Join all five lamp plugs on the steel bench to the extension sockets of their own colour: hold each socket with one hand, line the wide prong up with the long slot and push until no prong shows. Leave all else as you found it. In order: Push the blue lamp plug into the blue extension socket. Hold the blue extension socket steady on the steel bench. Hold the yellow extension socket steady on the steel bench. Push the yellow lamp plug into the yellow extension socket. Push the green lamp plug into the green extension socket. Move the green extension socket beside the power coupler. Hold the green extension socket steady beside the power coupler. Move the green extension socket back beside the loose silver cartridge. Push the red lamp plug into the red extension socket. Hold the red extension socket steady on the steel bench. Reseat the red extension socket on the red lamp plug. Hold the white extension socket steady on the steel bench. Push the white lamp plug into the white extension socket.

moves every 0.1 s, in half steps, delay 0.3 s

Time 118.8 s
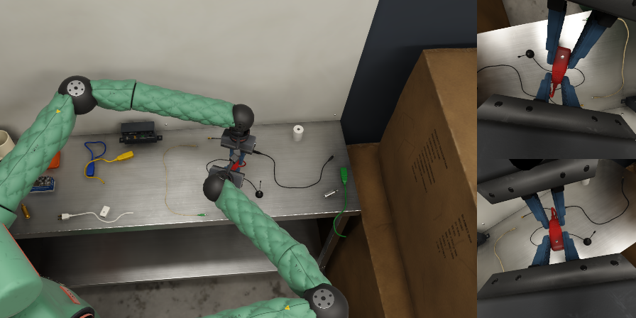C558 R500864464523567571595500469024e552792322 L503865472496599486405500531021e380785479

L486466513500500500500
R498496501 L473444523e490488502
R510496507 L451440518e471476509
R531498515498504501500 L430450505
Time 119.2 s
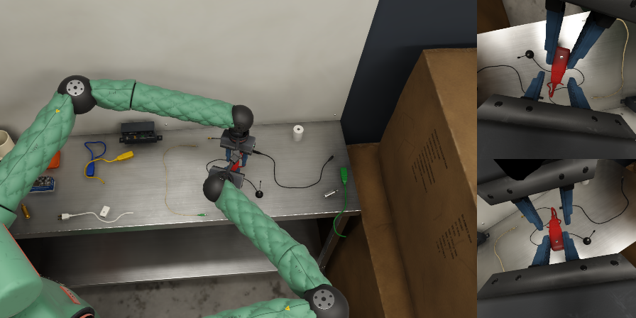C558 R500864463523567571595500469024e552792321 L502864472496599487405500531046e378784479

R566502530495518504500 L406464491
R594506544491534509500e491496543 L391478481e416486528
R602514547487550510500e483496569 L383490473e413488526
R601516545485564511500e477502591 L382498467e416496522
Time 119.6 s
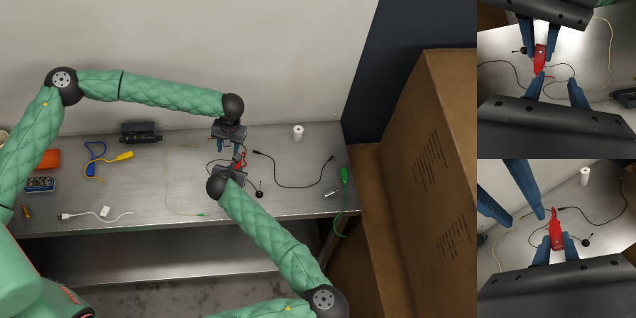C558 R504864465524568570595500468024e552792321 L493853475496599487405500531046e368777482

R591522538488572508500e471512603 L392504465e425502518
R585526532491576504500e466516609 L404506466e432504515
R576532528493576499500 L415510468e444510512
R570536526496576495500 L423508469e449510509
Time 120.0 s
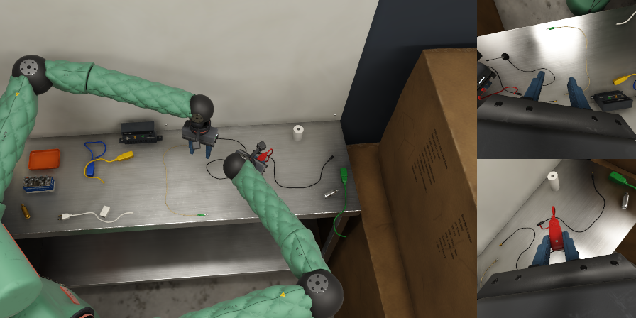C558 R529868476543577548573502431024e547791338 L466851468496599487405500531046e341772489

R565546524498574490500 L433508473e459512507
R559550520498570486500 L446508478e469510505
R553558516499562483500 L462504484
R547562512501552482500 L478500490
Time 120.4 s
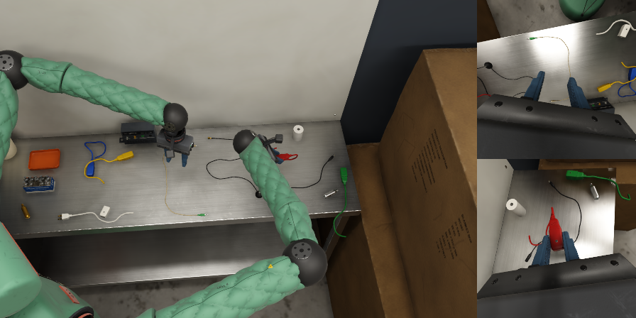C558 R546876483561578514524499403024e539796359 L448853462496599487405500531046e327771490

R537562505502538484500 L491500495
R526562499501528488500 L498498495
R518554496501516493500
R511544495500508496500
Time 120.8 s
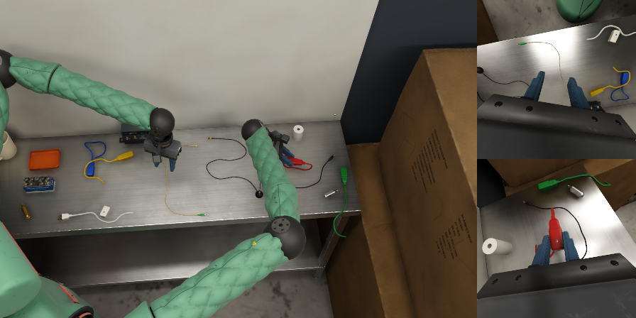C558 R558890487569570485481498402024e529808376 L441855459496599487405500531046e322771491

R505528496
R503520497500502500515
R503508497
hold
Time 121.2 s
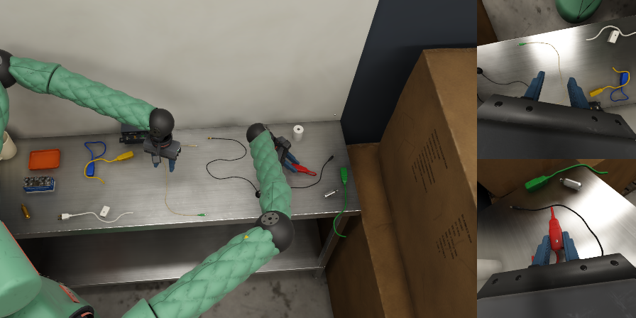C558 R561901487570567477470499405024e526815381 L441855459496599487405500531046e322771491

hold
hold
hold
R497496499
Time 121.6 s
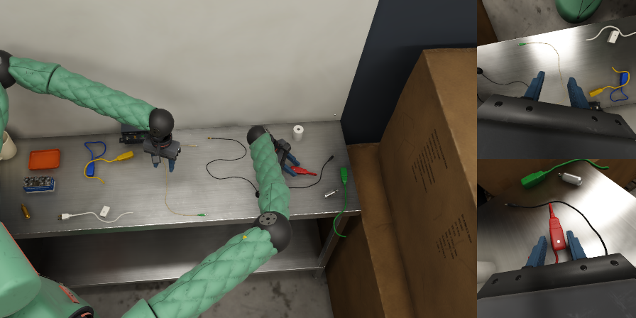C558 R562903487570567477469499405039e525816381 L441855459496599487405500531046e322771491

hold
hold
L500496496
hold
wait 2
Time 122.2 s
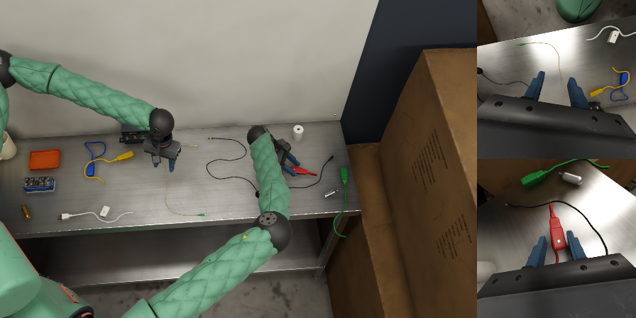C558 R562903487570567477469499405039e525816381 L441855459496599487405500531046e323771491

R498496496502500499461
L499498498
hold
hold
hold
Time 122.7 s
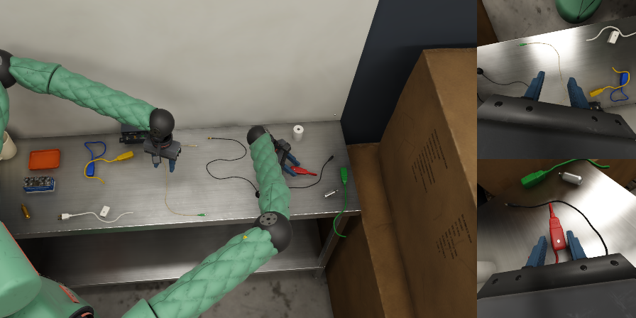C558 R562903487570567477469500405039e525816381 L441855459496599487405500531046e323771491

hold
R499484494
R498460486
R498446470
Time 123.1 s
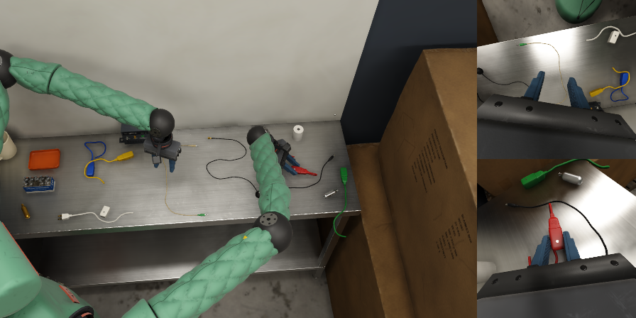C558 R562903487570567477469500405026e525816381 L441855459496599487405500531046e323771491

R496448451
R496464447
R497480458
R498492477497500499500
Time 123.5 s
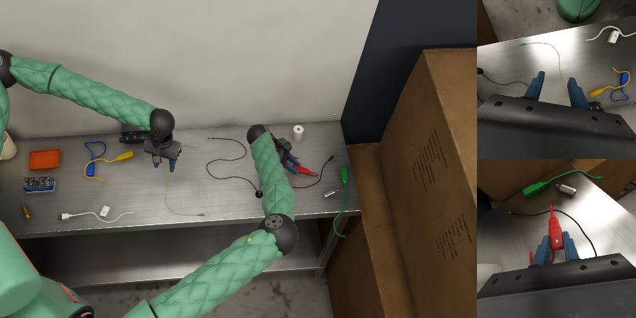C558 R561895481570567478469500405025e531809374 L441855459496599487405500531046e323771491

R499496492
hold
hold
hold
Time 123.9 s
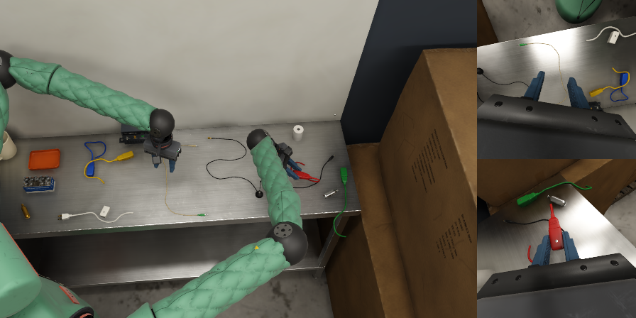C558 R561892475571567477470500405025e534807369 L442855458496599487405500531046e323771491

R498494496
hold
R500494496
R500494496
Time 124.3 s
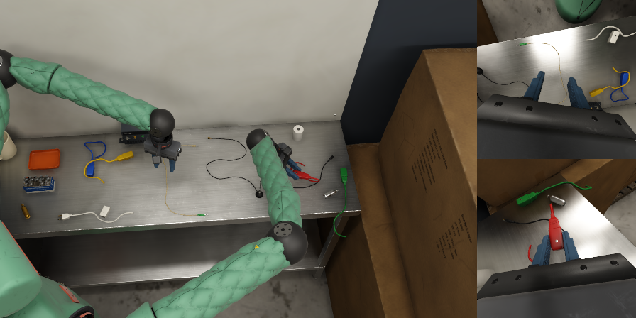C558 R561892475571567477469500405025e534807369 L442855459496599487405500531046e323771491

hold
hold
R497464508500498500500
R495428522501494502500
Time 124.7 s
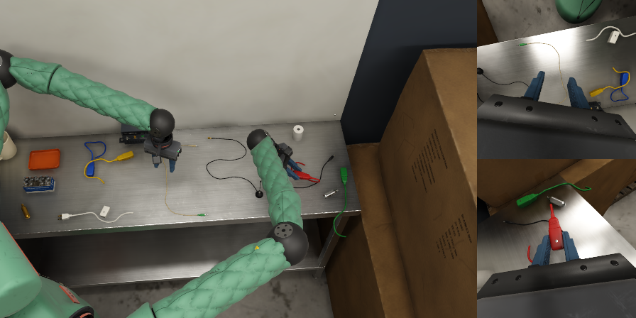C558 R562892474571567477469500405025e534807369 L442855459496599487405500531046e323771491

R489404544502484504500
R484400568501474506500
R481414594501462508500
R479436610501456506500
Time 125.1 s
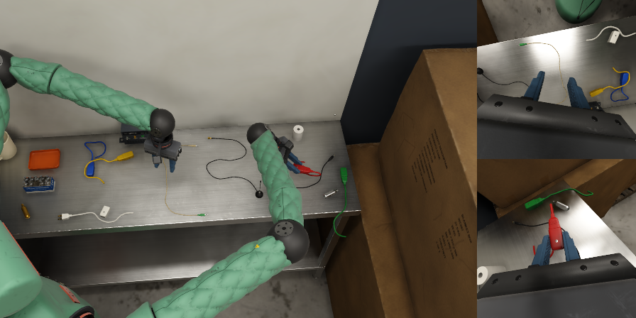C558 R561879480571568482476500403025e534800369 L442855459496599487405500531046e323771491

R481476596502462504500
R487514569503476501500
R496548535
R502570504501500502500
